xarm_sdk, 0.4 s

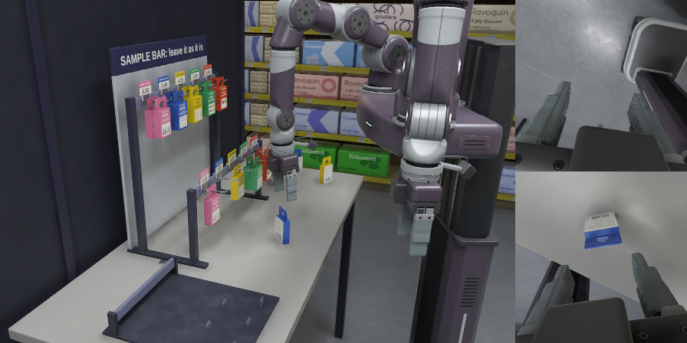R 344 -56 961, -9 -4 -100, 42 -91 0, 66. L 135 420 1069, 0 0 -100, 0 -100 0, 66. Base. Camera 416 1184 1480, 1 -94 -35, -100 -1 1
right.set_servo_cartesian([343.7, -55.9, 961.1, 179.9, 5.6, 24.7])
right.set_gripper_position(597)
left.set_servo_cartesian([135.4, 420.1, 1069.3, 179.8, 0.2, 0.1])
left.set_gripper_position(595)
base.move(0.0, 0.0, 0.0)

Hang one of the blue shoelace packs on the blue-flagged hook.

right.set_servo_cartesian([345.9, -58.9, 931.9, 179.8, 0.5, 24.0])
left.set_servo_cartesian([135.5, 419.8, 1069.4, 179.8, 0.2, 0.0])
base.move(0.0, 0.1, 0.0)
